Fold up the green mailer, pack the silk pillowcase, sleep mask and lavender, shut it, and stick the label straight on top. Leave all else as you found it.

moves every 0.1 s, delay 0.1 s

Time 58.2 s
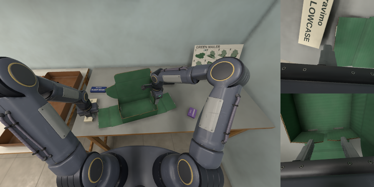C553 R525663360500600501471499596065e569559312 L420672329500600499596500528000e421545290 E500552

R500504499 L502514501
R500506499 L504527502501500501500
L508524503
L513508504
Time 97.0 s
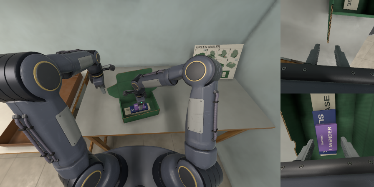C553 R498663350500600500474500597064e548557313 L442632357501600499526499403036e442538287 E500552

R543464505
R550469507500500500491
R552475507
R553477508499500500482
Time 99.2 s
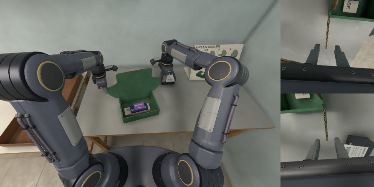C553 R537634382500600500473500596035e566558312 L446634357500600499527499404036e444539287 E500552

R493501496 L508501501
R497500497500501500500 L503500499500498499500
R500500495500508500500 L502500495500491499500
R501500491500517500500 L503500491500483500500
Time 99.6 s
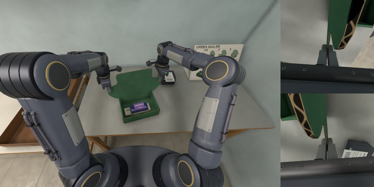C553 R533635381500600500473500596003e564558312 L450635358500600499528499404002e446539289 E500552

R501500485500528500500 L507500487500472500500
R499499481500537499500 L510500484499463500500e514496491
R496499479500542499500 L514499484499459500500e518496491
R493499479499543499500 L516499485499457500500e520497491
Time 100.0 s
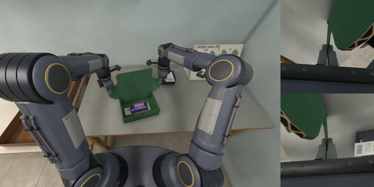C553 R533635376500600500510500599002e564554308 L452635353500600499562500421002e449537285 E500552

R490500480499543499500 L519500488499456500500
R488500481500544499500 L520500491499456500500
R485500483500545499500 L521500494499456500500
R484501486500542500500 L521501496500458500500
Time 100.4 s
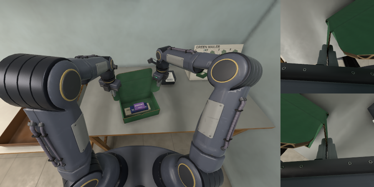C553 R529635369500600500568500574002e560548302 L459635349500600499596500473002e458536282 E500552

R485503486504538502500 L521503495504461501500e529502490
R488506484509533503500 L520506492510467501500e528499480
R495511481515522506500e508484472 L516511486517479503500
R501515480520511507500 L511516482521490505500
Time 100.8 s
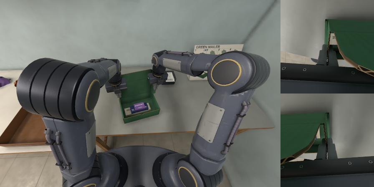C553 R523636363499600507596500527002e557543296 L467636347498600506596500529002e468537276 E500552

R505518480523504507500 L508519480524496506500
R505519482523501506500 L506520482523499506500
R504516486519500505500 L503517486519500505500
R501511490513500504500 L501512490513500504500
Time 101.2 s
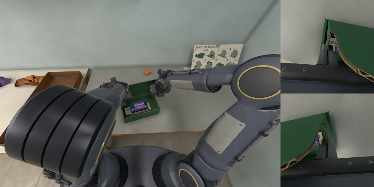C553 R524643356490591539598504518002e560537283 L471643340489592538593496537002e479536260 E500552

R499505495 L500506495507500502500
hold
hold
R500499500499500499524 L500501500
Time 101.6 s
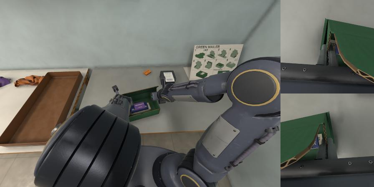C553 R525646353486585550598505519002e555535279 L471646338486586549593495536002e485539255 E500552

R500498502499499499500 L501501501500499500500
R501498502
R502498500
R503496497
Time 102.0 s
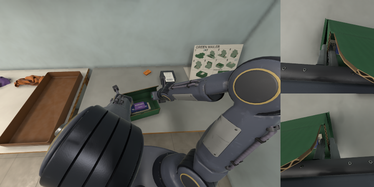C553 R525646354486586550598505520018e556536280 L472646338485586549593495537002e486539255 E500552

R503491495
R505481489
R506470482
R505459474
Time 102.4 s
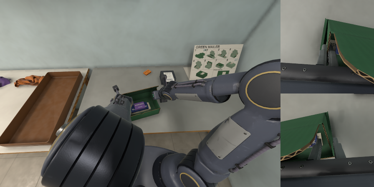C553 R527642352486586549598505520026e561535276 L472646338485586549593495537002e486539255 E500552

R501452469499500499522
R495448472491499496500
R486450481481496493540
R473456496475495492540
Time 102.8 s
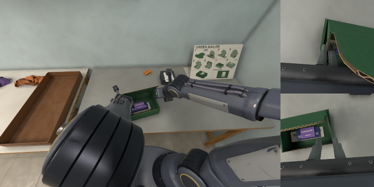C553 R528623341488588545598503520026e574534258 L471646338485586549593495537002e486539256 E500552

R462464510473494491540
R455478520476495492540
R454492523480496493526
R463511518488498496500
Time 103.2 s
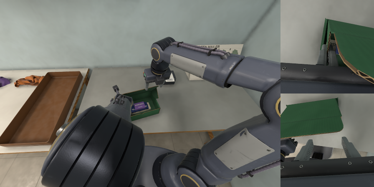C553 R514607343497599511596500526076e560534274 L472646338485586549593495537002e486539255 E500552

R474523510495499498500 L500500500500500500524
R488522500 L500499499
R497513495
R501505495 L499498498
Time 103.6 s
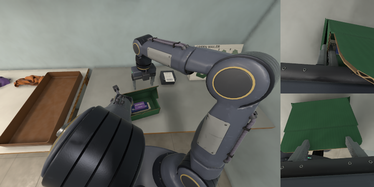C553 R503614348501600499596499529088e548538286 L472646338485586549593495537002e486539255 E500552

L499498498
L498496496
L499493495
hold
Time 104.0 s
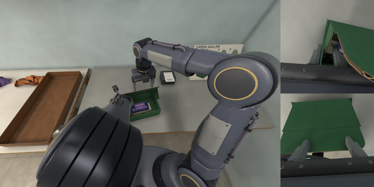C553 R503615347501600500596499529088e549538286 L471645337485586549593495537026e486539254 E500552

Le494497500
L500498498500500500503
L501487492
L501475485e483494469
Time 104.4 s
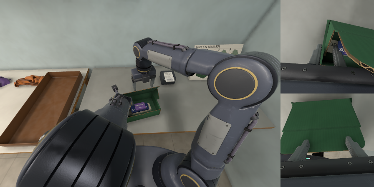C553 R503615347501600500596499528088e549538286 L471644337485586549593495537026e483538252 E500552

L487475486500506500500e465488476
L469484494499513501500e448484494
L464491499498521502500e432484506
L469494501498528502503e420489508
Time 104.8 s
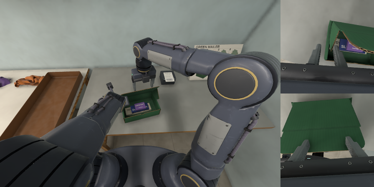C553 R503615347500600500596500528088e548538286 L465635333489586549596496528029e469533244 E500552

L474498503498533503500e413496513
L477503506498532503505e417506517
L485505507498524502500e442509517
L493504507499516502500e471506514
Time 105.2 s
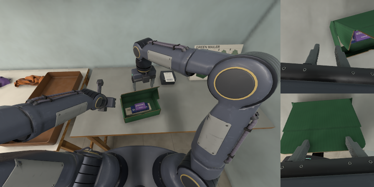C553 R503615347501600500596499528088e549538286 L454635334508588547599499485037e435532249 E500552

L498503506500512502500
L499504505500511501500
L498505505499510501500
L498505506499510501504
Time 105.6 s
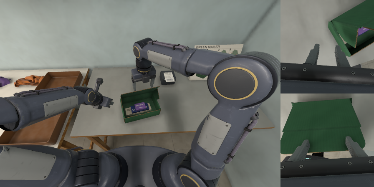C553 R503615347501600500596499528088e549538286 L452637337516589543593500464037e427533255 E500552

L500508508499515502500
L502512510499520502500e512501528
L504514512498524501504e511503535
L507517513498528502500
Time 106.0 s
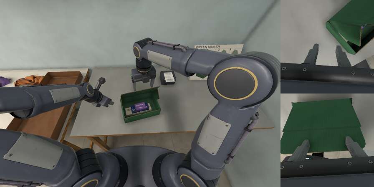C553 R503615347501600500596499528088e549538286 L452641341523590537584502445041e431533263 E500552

L509520512498531502500
L512523510498533503500
L514524509498533503500
L517524509499525502500
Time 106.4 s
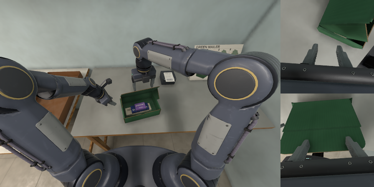C553 R503615347501600500596499528088e549538286 L456649346533592521553501415044e434537281 E500552

L518525509499515501500
L515524506500507500500
L509519503500502500500
L504510501
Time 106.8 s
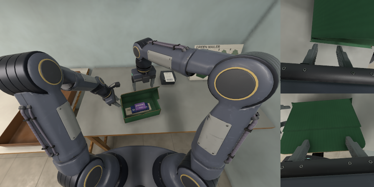C553 R503615347501600500596499528088e549538285 L462660350536593511529500404044e437544295 E500552

hold
hold
hold
L498497498501501501500
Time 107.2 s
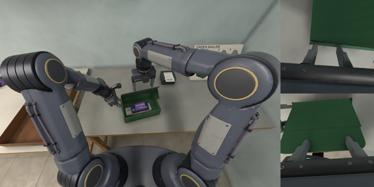C553 R503615347501600500596499528088e549538286 L463662351536593510529500404045e437545298 E500552

L497492498501502501500
L500493497
L504498497
L506504498
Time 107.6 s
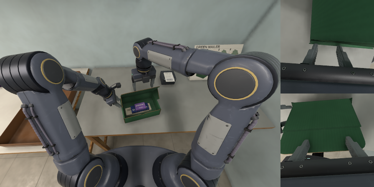C553 R503615347501600500596499528088e549538286 L463660350536593510527500404044e437544296 E500552

R501501497 L505507500
R505505489500501500500 L503506500
R509511479500502500500
R511521471
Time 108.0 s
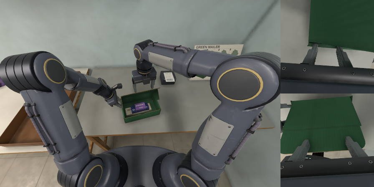C553 R505617344501600500596499527088e550537285 L465662350536593510527500404044e438544297 E500552

R510531468
R510539467
R509543470
R508547474
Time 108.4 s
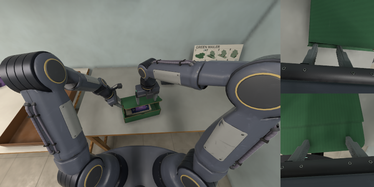C553 R508631331500600500596500527088e554535280 L465662350536593510527500404044e438545298 E500552

R506550479
R504550486
R503548491 L500501499500500501515
R502537495 L496486499499499501500e507493490
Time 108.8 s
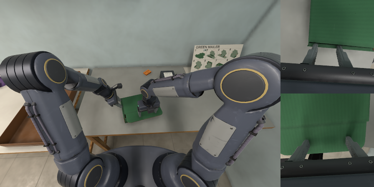C553 R510651324501600500596500527088e550537284 L465662350536593510527500404044e438545298 E500552

R501523498 L496470501498497503540e511487481
R501509499 L512467506494493508540e529489486
L531476512489490513540
L547494517487488515540
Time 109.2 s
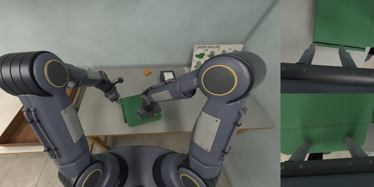C553 R511660323500600500596500527088e546540290 L467651352529596506533496406064e443541292 E500552

L552509519487487515539
L552517518489488514500
L548518515491490511500e556535522
L537520504495494506500
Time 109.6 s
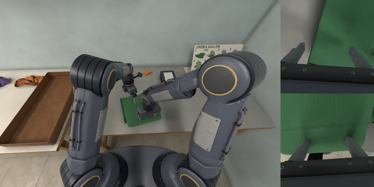C553 R511660323500600500596500527088e545540289 L488655360508599492550489414110e470549300 E500552

L523521495
L510516492
L503511494
L500505497
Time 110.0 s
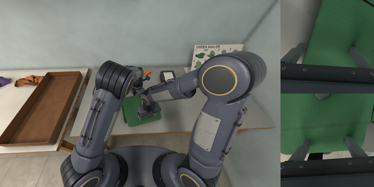C553 R511660323500600500596500527088e545540289 L497662359505599489554488417110e481557304 E500552

L500503498500500500500
hold
hold
R501500494 L499503499
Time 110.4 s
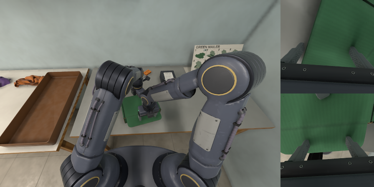C553 R511660323501600500596499527088e545540290 L497663359506599489554487417109e481557304 E500552

R502501489500500501500 L499503500
R503504485
R504507484 L499502500
R502514491
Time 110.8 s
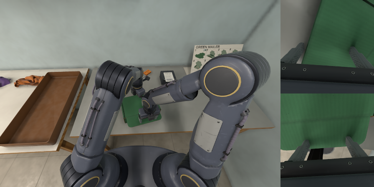C553 R512661319500600500596500527088e546539288 L497663359506599488554487417110e480557305 E500552

R500521499 L499502500501499500500
R499526503 L500498501500495495500
R499529503 L501494503499490488500
R498530503 L502490505497483480500
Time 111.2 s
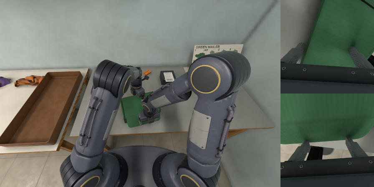C553 R512669319500600500596500527087e541541293 L497662359512598487557483419110e479557305 E500552

R498527503 L502488506495479474500
R498515506 L501488506493479475500e459499512
R497499510 L500489505493482480500
R496484514 L501493502495489488500
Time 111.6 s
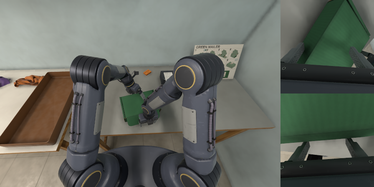C553 R512678320500600499596500527088e535547300 L498658363546588489567457439110e463555310 E500552

R495474515 L501497498
R495468514503501501500
R496468512505501502500
R496472510506501502500
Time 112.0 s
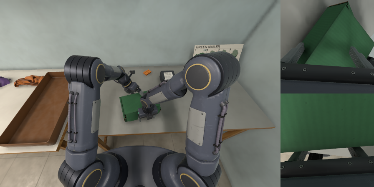C553 R510668325500600501596500527088e540544296 L497657363553584490567451445110e458555311 E500552

R497479509505500502500
R496485510505500502500 L501500497499500500500
R496491512505500502500
R495494513506501502500 L501500497
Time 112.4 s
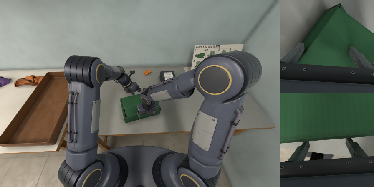C553 R509660329498600508596500527088e544540290 L497656364553584489567450445110e458556311 E500552

R496495513506500501500
R497496509504500501500
hold
hold
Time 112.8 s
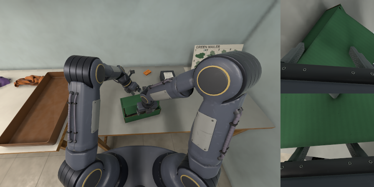C553 R508660333497599513596500527088e543540290 L497656364554583489567449446110e458556311 E500552

hold
R499497503 L501503497502504503500
R500496504 L501505498504506506500
R500496501 L501506496505507507500
R502496496 L501505495505507507500
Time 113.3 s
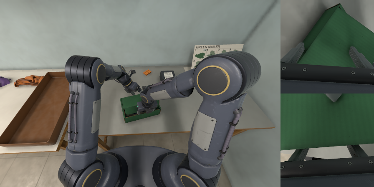C553 R508659333497599513596500527088e543540290 L498657364551585489567452443110e459556311 E500552

R507494486499500500500 L500503495503507507500
R515489479497500499500 L499503496502506508500
R527486478496500499500 L499503497502507510500
R535484482496500499500 L499504496503509511500
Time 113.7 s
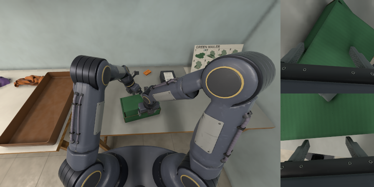C553 R511657329497599511596500527088e547538286 L498658362541590489565462435110e464555309 E500552

R533486491496500499500 L500505496503509511500
R526488498497500499500 L499505497502508510500
R522490503497500499500 L498504497502507510500
R521490504497500499500 L498504497502507510500
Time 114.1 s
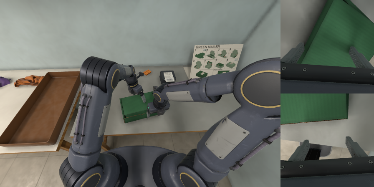C553 R524651324498600506596501527088e559536279 L497660361526596488562474426110e471556308 E500552

R523488506497500498500 L497504497503509511500
R524487509497500498500 L497505497503510513500
R515491506498500499500 L498505497502507509500
R505497502 L499505498
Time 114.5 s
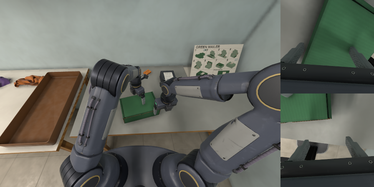C553 R534646327500600501596500527088e564536276 L497662361509599489556486418110e478557305 E500552

L498503498
hold
hold
hold
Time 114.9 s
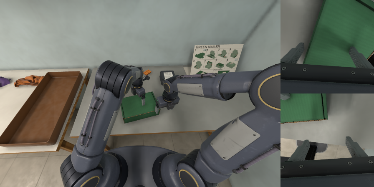C553 R535646328500600501596500527088e564536276 L496663360506599489554488417110e480558305 E500552

hold
hold
R498499499
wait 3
R500502508503505503500 L498488498501501501467e502496494
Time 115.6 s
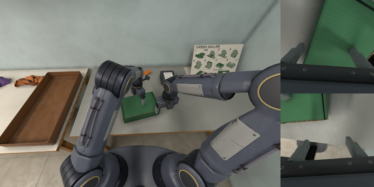C553 R535646328500600501596500527088e564536276 L496663360506599489554488417110e480558305 E500552

R500505518506511507500 L495476498501502501460e499489489
R501507528509517510500 L483469494503506501460e489480484
R501508534511520512494 L467471491504510501460e479476481
R502507536512522514500 L458476488504512501460
